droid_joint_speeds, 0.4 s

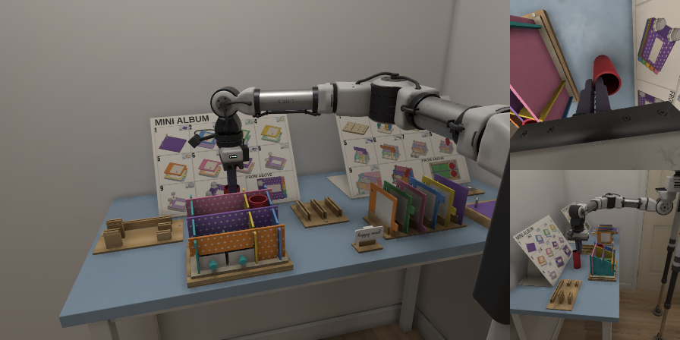R joints -4 95 -91 76 -85 89 -18, 691 412 108, 0 1 -100, 99 14 0, 4. Torso joints 619. Base. Camera -84 383 443, 94 -4 -34, -6 -100 -5

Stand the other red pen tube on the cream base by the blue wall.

[-0.01, 0.11, 0.08, -0.03, 0.09, 0.11, -0.01, 1.00, 0.000, 0.000, 0.000, 0.000]
